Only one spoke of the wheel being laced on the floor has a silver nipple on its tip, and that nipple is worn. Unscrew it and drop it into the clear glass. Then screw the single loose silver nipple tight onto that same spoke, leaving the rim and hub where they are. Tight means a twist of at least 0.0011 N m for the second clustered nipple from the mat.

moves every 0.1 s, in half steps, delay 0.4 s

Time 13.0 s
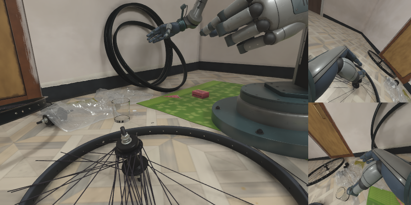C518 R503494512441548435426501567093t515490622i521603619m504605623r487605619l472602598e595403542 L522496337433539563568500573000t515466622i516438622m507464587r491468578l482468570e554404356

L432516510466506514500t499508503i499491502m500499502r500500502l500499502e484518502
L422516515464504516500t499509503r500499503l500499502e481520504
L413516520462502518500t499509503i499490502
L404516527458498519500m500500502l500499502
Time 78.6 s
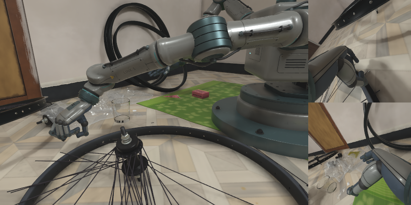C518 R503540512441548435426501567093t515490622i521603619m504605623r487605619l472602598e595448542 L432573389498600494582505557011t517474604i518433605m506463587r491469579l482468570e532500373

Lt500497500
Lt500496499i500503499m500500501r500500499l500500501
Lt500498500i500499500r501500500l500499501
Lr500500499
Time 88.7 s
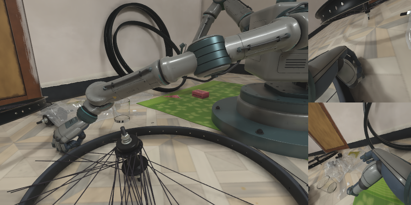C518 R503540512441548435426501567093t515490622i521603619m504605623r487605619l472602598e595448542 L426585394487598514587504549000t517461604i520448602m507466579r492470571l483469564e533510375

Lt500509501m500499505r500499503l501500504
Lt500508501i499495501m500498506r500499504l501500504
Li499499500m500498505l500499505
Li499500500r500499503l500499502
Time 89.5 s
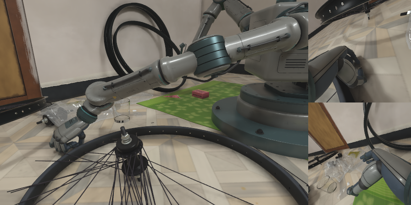C518 R503540512441548435426501567093t515490622i521603619m504605623r487605619l472602598e595448542 L426585394487598514587504549004t517471603i519438604m507465585r491469576l482469568e533510375

Lt500498502
Lt500497501
L500506502t500496501
L498504502t501497500i501505498m500500499r500501498
Lt501492497i502509495m500502496r500501496l501501497
Lt501499501i500499500m499500500r500500499l500500501
L500504500t500501502r500500501l500499502
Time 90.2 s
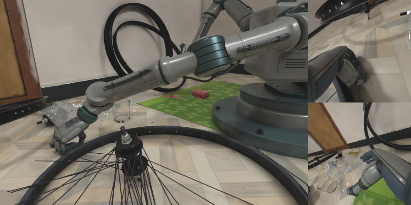C518 R503540512441548435426500567093t515490622i521603619m504605623r487605619l472602598e595448542 L426585394487598515587504549003t517469603i518438604m507464586r491468578l482468570e533510375

Lm500499503l500499502
Lt499503503l500499501
Lt499504503
hold
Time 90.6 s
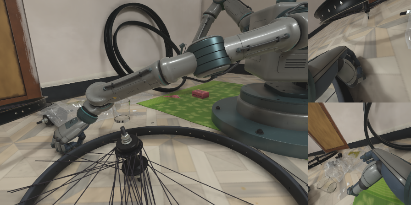C518 R503540512441548435426501567093t515490622i521603619m504605623r487605619l472602598e595448542 L426586395487598514587504549000t518464601i520444601m507465584r491469576l482469568e533510376

Lt499498502i500504500
hold
Lt500497501i501504499
Li501505499
Lt501497501i501505499
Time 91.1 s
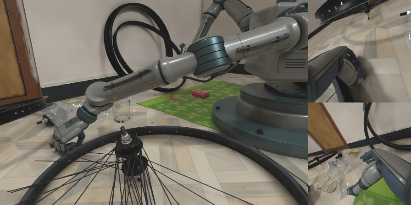C518 R503540512441548435426500567093t515490622i521603619m504605623r487605619l472602598e595448542 L426585395487598514587504550000t518465603i519438604m507464587r491469579l482468570e533510376

Lt500500501
Lt500500499i500501499m500500499r500500499
Lt500498498i500502498m500501496r500501496l501501497
Lm500502496
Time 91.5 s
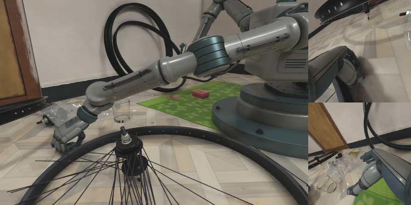C518 R503540512441548435426500567093t515490622i521603619m504605623r487605619l472602598e595448542 L426585395487598514587504549000t518462603i520444603m507464587r491469579l482468570e533510376

Lt500496499i501503498m500502496r500501496l502501496
Lm500502496r500501496l502501496
Lm500502496r500501496
Li500503499m500501496r500501496l501501496
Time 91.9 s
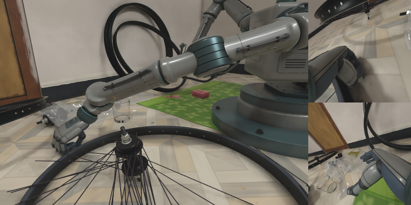C518 R503540512441548435426501567093t515490622i521603619m504605623r487605619l472602598e595448542 L426585395487598514587504549000t518461602i520446602m507464585r491469577l482468569e533510376

L500502498m500501496r500501496
L500496498m500501496r500501496l501500497
L500490498m500501496r500501496
L500486500t500497499i500501500m500500497l500499499
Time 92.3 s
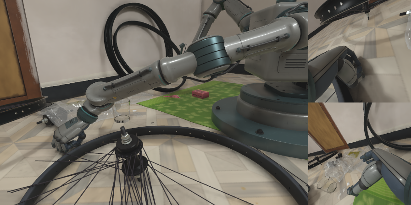C518 R503540512441548435426500567093t515490622i521603619m504605623r487605619l472602598e595448542 L426585395487598514587504549000t518461603i520446602m507467580r492470573l483469564e533510376

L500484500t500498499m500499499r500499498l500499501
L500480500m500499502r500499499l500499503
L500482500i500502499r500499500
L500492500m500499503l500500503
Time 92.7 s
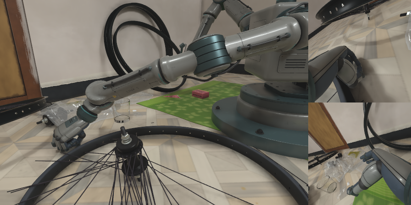C518 R503540512441548435426501567093t515490622i521603619m504605623r487605619l472602598e595448542 L426584395487598514587504550000t518461603i520447602m507468575r492471569l484470560e533509375

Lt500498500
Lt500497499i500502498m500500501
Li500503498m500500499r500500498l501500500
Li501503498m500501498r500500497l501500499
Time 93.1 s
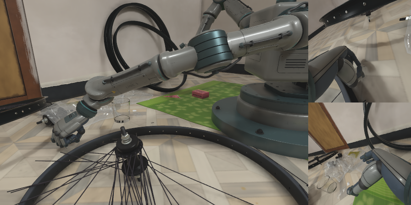C518 R503540512441548435426501567093t515490622i521603619m504605623r487605619l472602598e595448542 L426581395487598514587504550000t518460603i520447602m507467576r492470569l483469561e533507373

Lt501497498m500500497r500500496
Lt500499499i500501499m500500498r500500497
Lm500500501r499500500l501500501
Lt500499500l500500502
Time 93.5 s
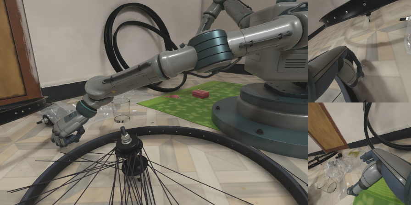C518 R503540512441548435426501567093t515490622i521603619m504605623r487605619l472602598e595448542 L426580395487598514587504549000t517459603i520448602m507467577r492470569l483469562e533507373

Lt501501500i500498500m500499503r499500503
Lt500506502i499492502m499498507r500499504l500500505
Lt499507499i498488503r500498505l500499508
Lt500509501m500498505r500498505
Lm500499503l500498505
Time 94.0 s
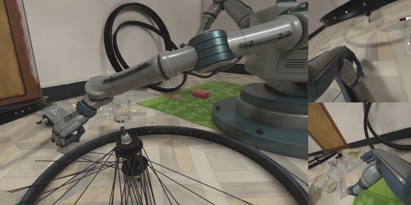C518 R503540512441548435426501567093t515490622i521603619m504605623r487605619l472602598e595448542 L426580395487598514587504549000t517459603i520448602m507467576r492471569l483469561e533507373

Lm500499503r500500502l500499502
Li500499500r500500501l500499502
Lm500499502r500500501
L496500502502490502500
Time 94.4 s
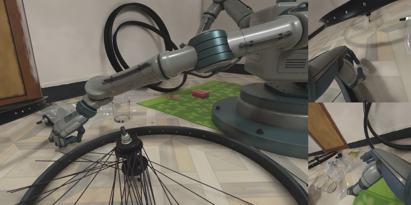C518 R503540512441548435426501567093t515490622i521603619m504605623r487605619l472602598e595448542 L426580395487598514587504549000t517466603i518437604m506465583r492469575l482469568e533507373

L489500505504478502500m500500501
L487502505504472502500
L490504503502472502500
L496510502500482502500
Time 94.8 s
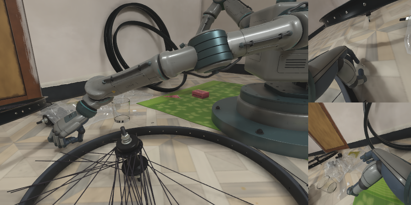C518 R503540512441548435426501567093t515490622i521603619m504605623r487605619l472602598e595448542 L426580395487598514586504550005t518470604i518435605m506464586r492468577l481468570e533507373

L500514502
L500516500
L500516500
L500514500
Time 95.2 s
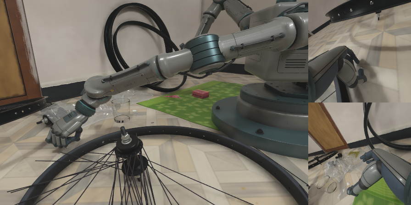C518 R503540512441548435426501567093t515490622i521603619m504605623r487605619l472602598e595448542 L423581396482597514575504566005t518470604i518435605m506464587r492468578l481468570e532509382

L498510500
hold
hold
hold
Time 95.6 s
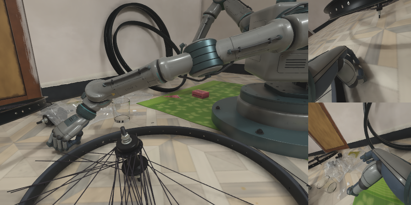C518 R503540512441548435426501567093t515490622i521603619m504605623r487605619l472602598e595448542 L423584395482597513574505567005t518470604i518435605m506464587r492468578l481468570e532512386

L502506500
Lt500495500i500505499
hold
hold
Li501504500
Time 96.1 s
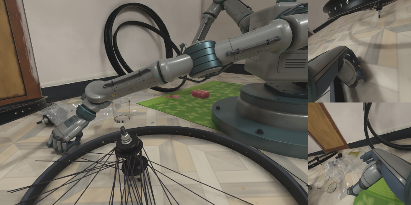C518 R503540512441548435426501567093t515490622i521603619m504605623r487605619l472602598e595448542 L423585396482597513574505567005t518470604i518435605m506464587r492468578l481468570e532513388

Li501504500
Lt500498500i501504499
Lt500497501i501505499
Lt500496501i501505499
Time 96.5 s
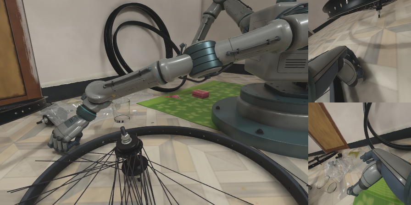C518 R503540512441548435426501567093t515490622i521603619m504605623r487605619l472602598e595448542 L423585396482597513574505567000t518466603i519440604m506464587r492468578l481468570e532513388

L500504498i500503499
Lt500499500i500501499
Lt500499498i500502498m500500499r500501499l501500499
Lt500498498i501504498m500502496r500501496l502501496
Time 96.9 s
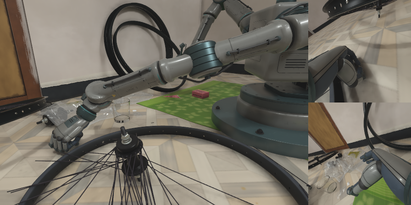C518 R503540512441548435426501567093t515490622i521603619m504605623r487605619l472602598e595448542 L423585396482597513574505567000t518463603i520445603m506464587r492468578l481468570e532513388

hold
Lt500497499m500502496r500501496l502501496
Li500504498m500502496r500501496l502501496
Lm500502496r500501496
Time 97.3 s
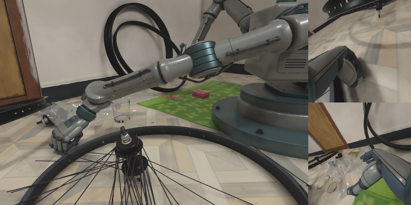C518 R503540512441548435426501567093t515490622i521603619m504605623r487605619l472602598e595448542 L423585396482597513574505567000t518462603i520446602m506464586r492469577l482468570e532513388

Lm500501496r500501496l501500497
Lm500501496r500501496l501500498
L500500500
L500496500m500501496r500501496l500500498
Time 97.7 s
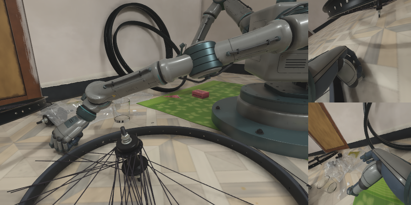C518 R503540512441548435426501567093t515490622i521603619m504605623r487605619l472602598e595448542 L423585396482597513574505567000t518461603i520447603m506467581r492470573l483470564e532513388

L500490500i501503498m500500497
L500486498t499498500m500499499r499500497l500499500
L502482500t500498500m500499501r499499500l501499502
L500480500t500498500m500499503l501499503
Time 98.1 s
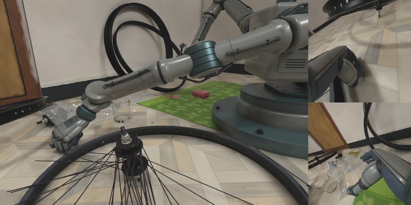C518 R503540512441548435426501567093t515490622i521603619m504605623r487605619l472602598e595448542 L423585396482597513574505567000t518461603i520449602m507468577r492471569l483470561e532513388

L500486500r500499501
Lt500497499m500500501r500500499
Li500502499m500500499r500500498l501500500
Lt501496498m500500498r500500497l501500499
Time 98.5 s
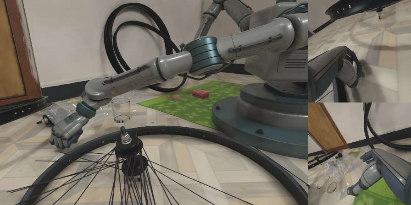C518 R503540512441548435426501567093t515490622i521603619m504605623r487605619l472602598e595448542 L423582396482597513574505567000t517460603i521449602m507467575r492471568l483469560e532510384

L498500500502502500500t501498499i500501499l501500500
L493500505502512500500m500500501r500500499l500500501
L491500509504520502500i500501499r499500501l500500502
L488498513504524502500m500500502l500500503
L487500511504524502500
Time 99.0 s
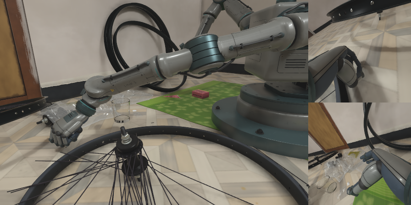C518 R503540512441548435426501567093t515490622i521603619m504605623r487605619l472602598e595448542 L423581395482597513574505567000t517460603i520449602m507467576r492470569l483469561e532509383

L491506511502516502500
L495514507
L498514502t500499499m500499501
L502514498
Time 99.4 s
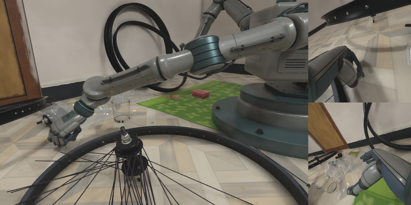C518 R503540512441548435426501567093t515490622i521603619m504605623r487605619l472602598e595448542 L422580397483597518582504557000t518460603i520448602m507467577r492470569l482469562e532510382

L503508494
L505502494
L505500493
L505500493t500498499
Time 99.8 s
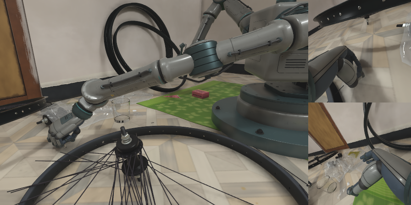C518 R503540512441548435426501567093t515490622i521603619m504605623r487605619l472602598e595448542 L420583399483597520586504551000t518460603i520448602m507467577r491470570l482469563e532513387

L507500493
L507498493
L505496493
L504494496
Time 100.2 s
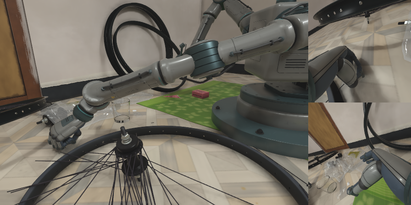C518 R503540512441548435426501567093t515490622i521603619m504605623r487605619l472602598e595448542 L421584398483597520586505551000t518460603i520448602m507466578r491470570l482469563e532512383

L502492496496500498500t501501500i500498501m500500502r500500502l501499502
L502494498493500495500t501505502i499493502m500499503r500499503
L502496500493500495500t500506500i498489503r500499503l501500505
Lt499507500m500499503r500499503l500500505
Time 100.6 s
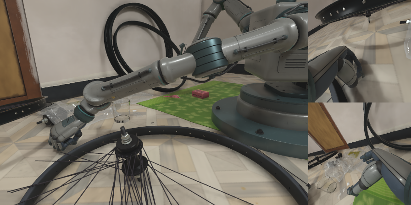C518 R503540512441548435426501567093t515490622i521603619m504605623r487605619l472602598e595448542 L422583396483597520586505551000t517460603i520448602m507466578r491470570l482469563e532511378

Lt500504500m500499503r500499503
Lm500499503r500499503
Li500499500m499499503l500499502
Ll500499502
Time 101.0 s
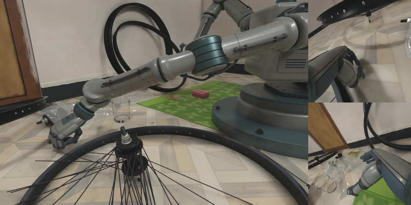C518 R503540512441548435426501567093t515490622i521603619m504605623r487605619l472602598e595448542 L423582396485598516586505551000t518464604i519442604m507465581r492469573l483469565e532510379

Lm500499502
Lm500500502l500499502
hold
Lm500500501
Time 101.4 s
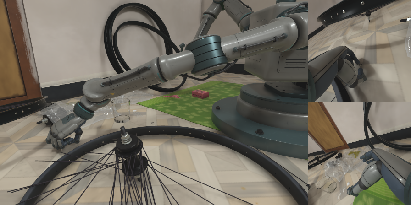C518 R503540512441548435426501567093t515490622i521603619m504605623r487605619l472602598e595448542 L423582396486598515586505551002t518467604i518437605m507464584r492468577l482469569e532510379

hold
hold
hold
L494500495500512502500
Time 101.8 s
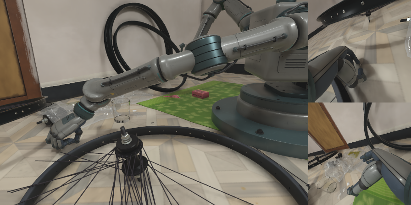C518 R503540512441548435426501567093t515490622i521603619m504605623r487605619l472602598e595448542 L423582396486598515586505551002t518467604i518436605m506464587r492468578l482468570e532510379

L489502493498526502500
L489504491498532502500
L489506495500530502500
L493508493500520502500
L498514500
L498514500
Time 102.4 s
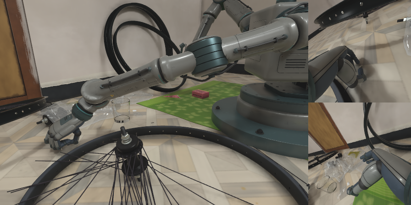C518 R503540512441548435426501567093t515490622i521603619m504605623r487605619l472602598e595448542 L422582395487598516590506542002t518468604i518436605m506464587r492468578l482468570e532511379

L500514502
hold
Lt499501500
Lt499501501
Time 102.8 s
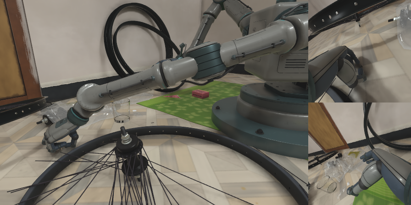C518 R503540512441548435426501567093t515490622i521603619m504605623r487605619l472602598e595448542 L421584394488598517596507528002t518468604i518436605m506464587r492468578l482468570e533514383

L502506500
hold
L502508500
L502510498t499501502
hold
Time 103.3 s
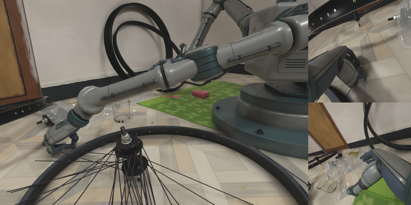C518 R503540512441548435426500567093t515490622i521603619m504605623r487605619l472602598e595448542 L421585394488598517596507529002t518467603i518436605m506464587r492468578l482468570e533515388

hold
Lt499496501i500505499
hold
Li501505499
Lt500497501i501505499
Li501504499
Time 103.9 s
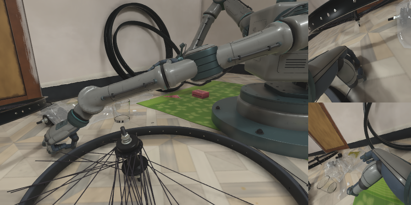C518 R503540512441548435426500567093t515490622i521603619m504605623r487605619l472602598e595448542 L421585394488598518596507529002t518467603i518436605m506464587r492468578l482468570e533515388

Lt500501501i501504499
Lt500501501i500501500r500501500
Lt500498500i500503498m500501497r500501497l501500498
Lt499497500i500503498m500502496r500501496l502501496
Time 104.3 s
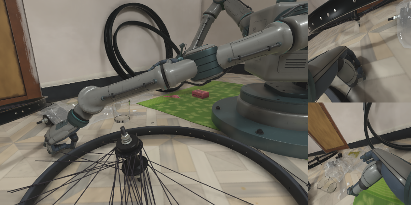C518 R503540512441548435426500567093t515490622i521603619m504605623r487605619l472602598e595448542 L421585394488598518596507529000t518464603i519442604m506464587r492468578l482468570e533516388

Lt500497500m500502496r500501496
Lt500497500i501503499m500502496r500501496l502501496
Lm500502496r500501496l501501496
Lm500501496r500501496l501501496
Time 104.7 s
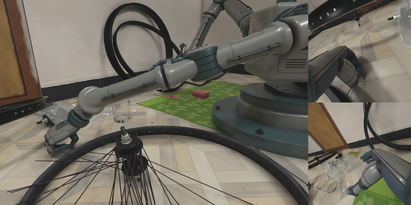C518 R503540512441548435426500567093t515490622i521603619m504605623r487605619l472602598e595448542 L421585394488598518596507529000t518463602i520446603m506464586r492469578l482468570e533516388

Lt499497500i500503499m500501496r500501496l501500497
Li500503498m500501496r500501496l501500497
L500502500m500501496r500501496e499500490
L500496500
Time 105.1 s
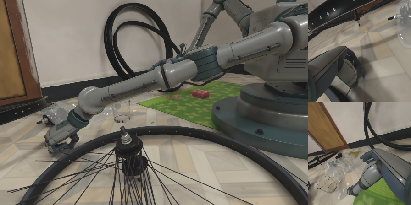C518 R503540512441548435426500567093t515490622i521603619m504605623r487605619l472602598e595448542 L421586394488598517596507529000t518460602i520448602m506467581r492470573l483469565e533516388

L500490500t500496499m500500497r500500496l500499499
L500484498t501497499
L500480500t501498499i500502499m500499500r499499498l500499501
L500476500m500499502r499500501l501500503
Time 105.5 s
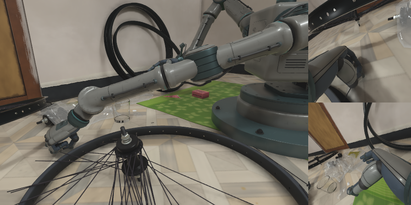C518 R503540512441548435426500567093t515490622i521603619m504605623r487605619l472602598e595448542 L421585394488598517596507528000t518460603i520448602m507468576r492471569l483470561e533516387

L500480500m500499503l501500504
Lm500499503r500500502
hold
hold
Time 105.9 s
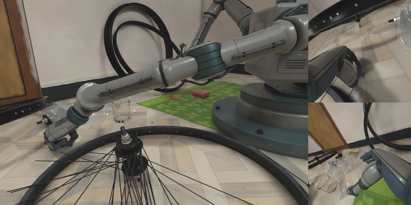C518 R503540512441548435426501567093t515490622i521603619m504605623r487605619l472602598e595448542 L421582394488598517596507529000t518460603i520448602m507468574r492471567l483469559e533513380

L503476506500496502500
L507450511500494504500
L513426514500492504500
L520418522502488504500e506448450
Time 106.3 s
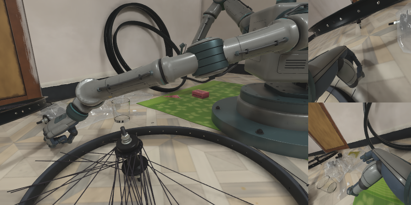C518 R503540512441548435426501567093t515490622i521603619m504605623r487605619l472602598e595448542 L421580394488598517596507529000t518460603i520448602m507466577r492471570l483469562e533511378

L528418537502488504500e507454460
L538430555502488504500
L547452568502488504500t500497498i500502499
L552472576502488504500r500500498
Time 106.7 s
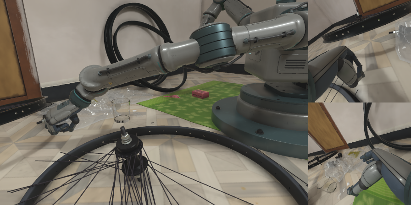C518 R503540512441548435426501567093t515490622i521603619m504605623r487605619l472602598e595448542 L423568397484597516594510534000t518460603i520448602m507466577r492470570l483469562e533503369

L557488585502488504500t500496498m500500499r500500497l501500500
L559498585501488506500i501503499m500501498l501500499
L559504585499488506500m500501497r500500496l501500498e490494531
L559506585500488504500t501496497m500501497
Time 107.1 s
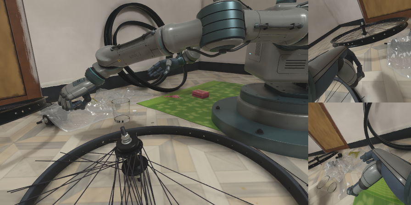C518 R503540512441548435426501567093t515490622i521603619m504605623r487605619l472602598e595448542 L431554409478596516589513543000t518460603i520448602m507466577r492470570l483469562e534494363

L559508585502488504500i500503498r500500496
L559510585502488504500t501497498i500502499r499500498
L557512581500486504500t500498499m500500501r499500500l500500502
L554512577500488504500m500499503r499500501l500499503
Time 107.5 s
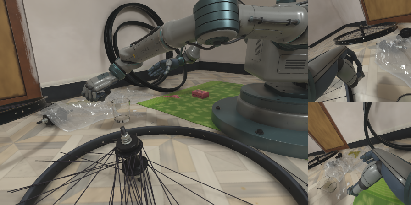C518 R503540512441548435426501567093t515490622i521603619m504605623r487605619l472602598e595448542 L444554427472595514584517551000t518460603i521448603m507467575r492471568l483469560e533490367

L545512566502490504500r500500502
L531512546502494504500m500499503l501499503
L517508526500496502500
hold
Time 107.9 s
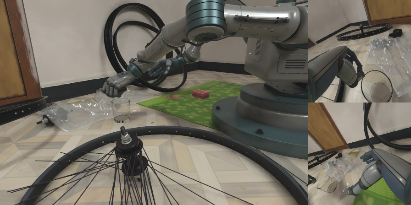C518 R503540512441548435426501567093t515490622i521603619m504605623r487605619l472602598e595448542 L456556446467594512578520559000t518460603i520448603m507467574r492471567l483470560e530488379

L500500500
hold
Li500501499
Lt500499500r500500499
